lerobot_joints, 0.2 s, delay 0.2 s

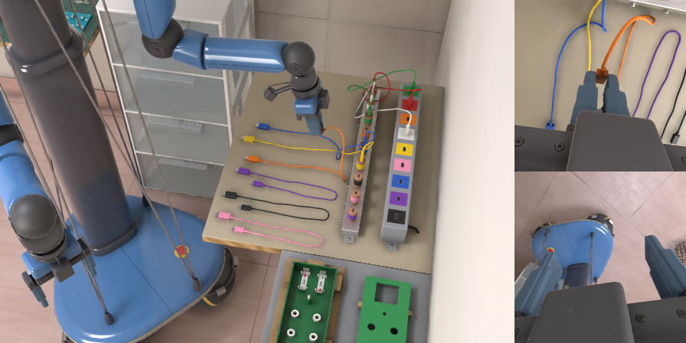R joints 7 4 112 0 -115 -7, 441 -261 221, 0 0 -100, 0 -100 0, 94. L joints 37 -6 102 0 -84 1, 371 440 115, 17 14 -98, 62 -78 0, 11. Torso joints 818. Base. Camera 1222 -356 1387, -51 37 -78, 62 79 -3
{"right_j1.pos": 7.2, "right_j2.pos": 3.7, "right_j3.pos": 111.7, "right_j4.pos": 0.0, "right_j5.pos": -115.2, "right_j6.pos": -7.2, "right_grip.pos": 100, "left_j1.pos": 37.5, "left_j2.pos": -5.9, "left_j3.pos": 101.9, "left_j4.pos": -0.4, "left_j5.pos": -83.6, "left_j6.pos": 1.1, "left_grip.pos": 12, "t1.pos": 817.6, "forward.pos": 0.0, "left.pos": 0.0, "turn_left.pos": 0.0}

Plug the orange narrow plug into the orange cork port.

{"right_j1.pos": 7.2, "right_j2.pos": 3.7, "right_j3.pos": 111.7, "right_j4.pos": 0.0, "right_j5.pos": -115.2, "right_j6.pos": -7.2, "right_grip.pos": 100, "left_j1.pos": 45.9, "left_j2.pos": -7.0, "left_j3.pos": 96.6, "left_j4.pos": 4.8, "left_j5.pos": -53.4, "left_j6.pos": -8.5, "left_grip.pos": 0, "t1.pos": 817.6, "forward.pos": 0.0, "left.pos": -0.1, "turn_left.pos": 0.0}
